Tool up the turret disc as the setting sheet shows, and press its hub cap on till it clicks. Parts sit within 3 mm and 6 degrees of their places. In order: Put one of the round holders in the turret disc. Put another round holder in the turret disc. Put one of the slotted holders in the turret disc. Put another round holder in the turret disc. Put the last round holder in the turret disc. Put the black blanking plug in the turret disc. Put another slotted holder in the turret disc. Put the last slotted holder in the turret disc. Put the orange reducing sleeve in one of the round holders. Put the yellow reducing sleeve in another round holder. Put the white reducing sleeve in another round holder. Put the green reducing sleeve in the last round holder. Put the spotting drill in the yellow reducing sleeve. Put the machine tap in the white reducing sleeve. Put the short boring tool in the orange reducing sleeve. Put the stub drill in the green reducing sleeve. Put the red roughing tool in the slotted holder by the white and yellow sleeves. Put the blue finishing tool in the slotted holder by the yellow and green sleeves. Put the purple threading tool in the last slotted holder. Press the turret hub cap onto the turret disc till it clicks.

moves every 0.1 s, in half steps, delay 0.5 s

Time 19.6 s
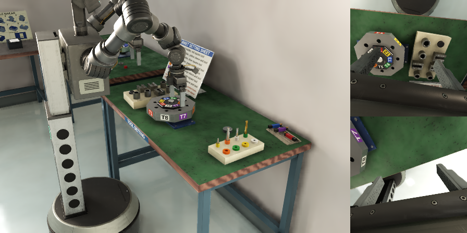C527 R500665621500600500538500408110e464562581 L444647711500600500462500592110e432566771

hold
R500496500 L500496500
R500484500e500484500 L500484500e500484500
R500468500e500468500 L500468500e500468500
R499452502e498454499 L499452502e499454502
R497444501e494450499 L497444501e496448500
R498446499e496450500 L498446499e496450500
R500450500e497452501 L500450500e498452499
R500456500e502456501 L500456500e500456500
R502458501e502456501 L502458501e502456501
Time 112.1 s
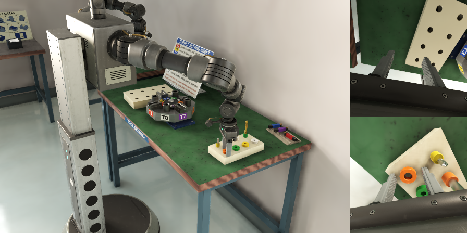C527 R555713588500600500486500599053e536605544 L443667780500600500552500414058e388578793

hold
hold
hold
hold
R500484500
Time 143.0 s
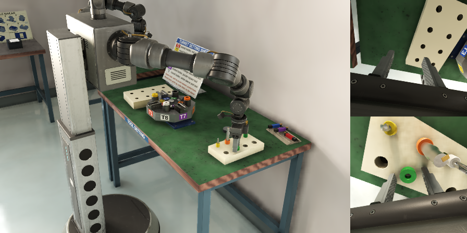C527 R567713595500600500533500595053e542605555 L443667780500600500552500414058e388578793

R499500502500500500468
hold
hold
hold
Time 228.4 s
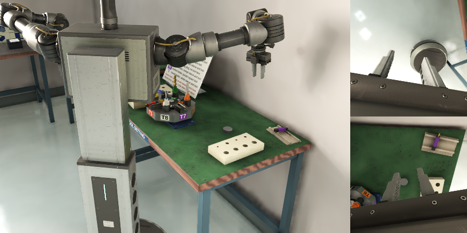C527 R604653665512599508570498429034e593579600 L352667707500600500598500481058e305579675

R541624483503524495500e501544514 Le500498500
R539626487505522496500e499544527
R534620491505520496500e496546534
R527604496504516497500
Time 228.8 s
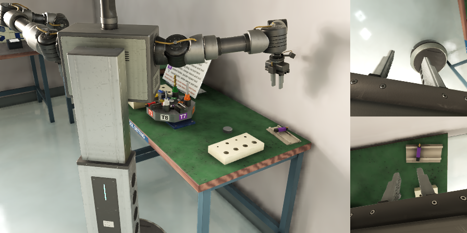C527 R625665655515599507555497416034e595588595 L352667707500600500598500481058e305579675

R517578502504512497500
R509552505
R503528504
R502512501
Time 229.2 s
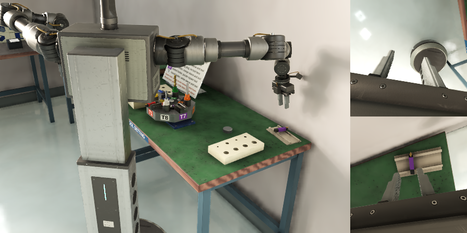C527 R634689650519598505539497408034e595597598 L352667707500600500598500481058e305579675

hold
hold
hold
hold
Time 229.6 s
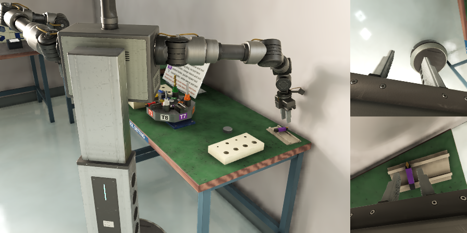C527 R638706650520598505531498405034e594604604 L352667707500600500598500481058e305579675

hold
R497498501
R497500501
hold
hold
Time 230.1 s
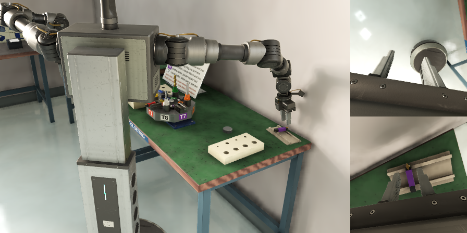C527 R639707650521598505531498405034e594605605 L352667707500600500598500481058e305579675

hold
R502516501500502500500
R504532502
R507542504
R510542503
R508536502502500501500
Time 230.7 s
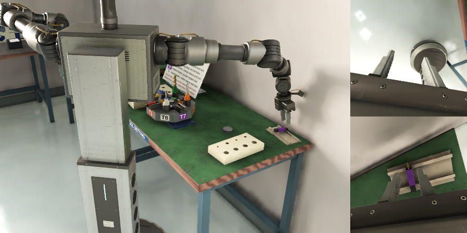C527 R638707650521598505531499405034e594605605 L352667707500600500598500481058e305579675

R504524500
hold
hold
R501500498
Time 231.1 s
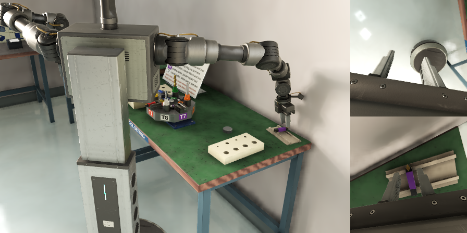C527 R639713650521598505530498405034e593608608 L352667707500600500598500481058e305579675

R501500498500500500466
hold
hold
hold
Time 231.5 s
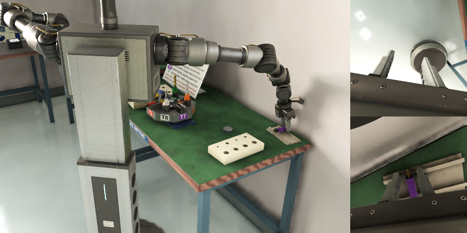C527 R640718651520598506530499405034e592612611 L352667707500600500598500481058e305579675

hold
hold
hold
hold
R499484502498496499500
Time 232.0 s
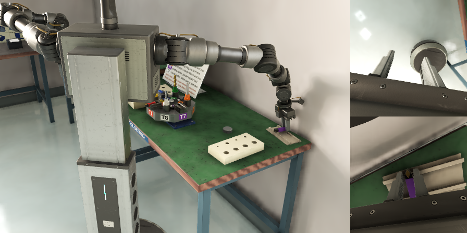C527 R640718651520598506530499405015e592612611 L352667707500600500598500481058e305579675

R495466502496488498500
R471448503492466498500
R445442505485442499500
R423448509480428499500
R415462512479424500500
R412474512479422500500
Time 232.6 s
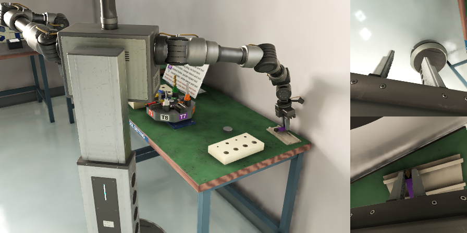C527 R640716651521598505532498405014e592611611 L352667707500600500598500481058e305579675

R415480512479422500500
R417484511481422501500
R420484510481422501500
R424486507480424503500
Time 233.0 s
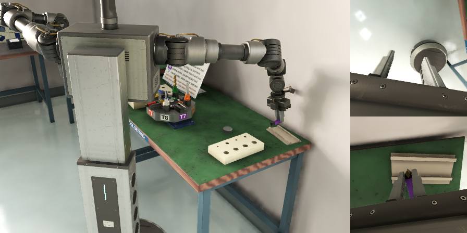C527 R629706652520598504565489425014e594604604 L352667707500600500598500481058e305579675

R427486509480422503500
R432486509480422503500e498488526
R435486508482424504500e497486528
R435486507482424504500e496486529
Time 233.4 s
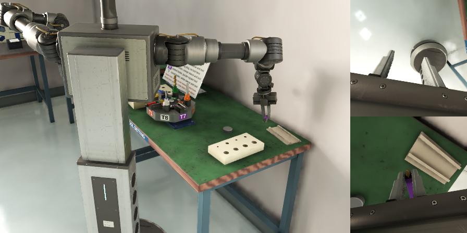C527 R612702654519598501594482471014e594601602 L352667707500600500598500481058e305579675

R435488507482422504500
R437488508482422504500
R437488508483424507500
R437488508483424507500
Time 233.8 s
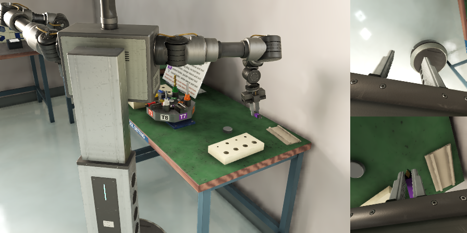C527 R598700656518598498595483526014e594600605 L352667707500600500598500481058e305579675

R440488507483422507500
R440488507483422507500e485488546
R440486507483424507500e484486548
R440486507485424508500e481484549
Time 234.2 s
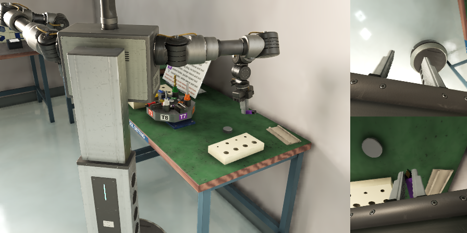C527 R586697657517598495569491572014e593598611 L352667707500600500598500481058e305579675

R440488507485424508500
R437488508484424509500
R437486508484424509500
R437486508485424510500
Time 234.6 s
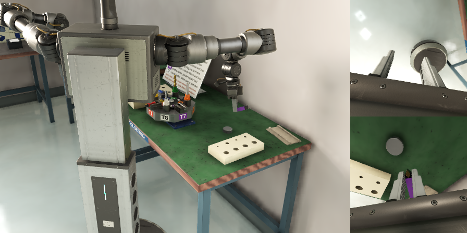C527 R573695658516598493522504598014e591596619 L352667707500600500598500481058e305579675

R435488507485422510500
R430486508485422510500e467486557
R427486509485422512500e460482563
R427484509485424512500
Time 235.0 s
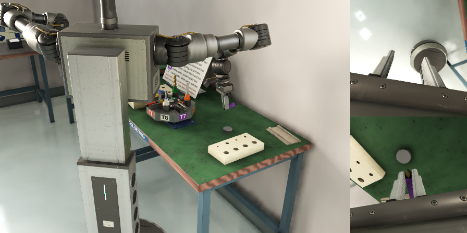C527 R561692660515598490469514594014e587593628 L352667707500600500598500481058e305579675

R425484510486424513500
R420484510486424513500
R417484511486424513500e447486562
R413486511485424515500e427470570
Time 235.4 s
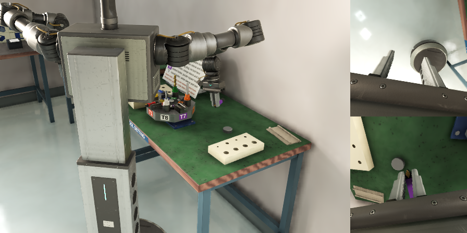C527 R548690661514598487424519563014e581592639 L352667707500600500598500481058e305579675

R410490511487426516500e422470567
R413506511488428514500
R426522508491436513500
R454530505493456510500
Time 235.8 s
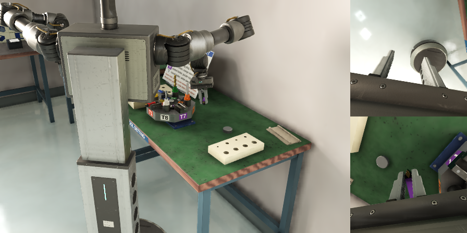C527 R533687663513598484402515513014e572589651 L352667707500600500598500481058e305579675

R483528502496476507500
R498518499
hold
R500500500500500500500
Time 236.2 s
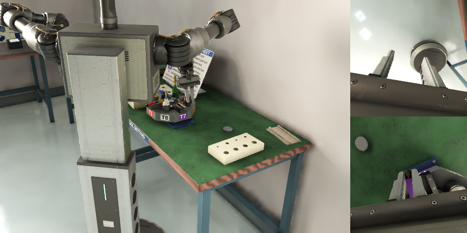C527 R515687665512598482407505463014e558585664 L352668707500600500598500481058e305579675

hold
hold
R500508500502500501500
R501516498504498502500
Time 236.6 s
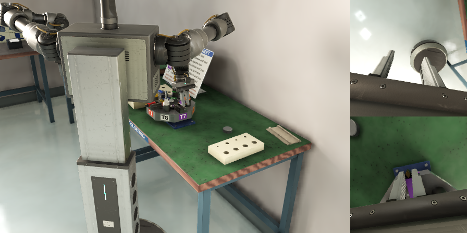C527 R511691666511598481414500448014e553590669 L352667707500600500598500481058e305579675

R499522497
R498520499502500501500
R499518502
R499516502
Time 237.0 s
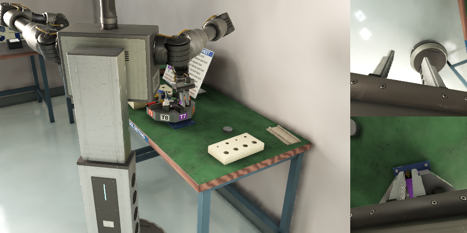C527 R511692666511598481414500448014e553590669 L352667707500600500598500481058e305579675

R498512504
R497506505
hold
hold
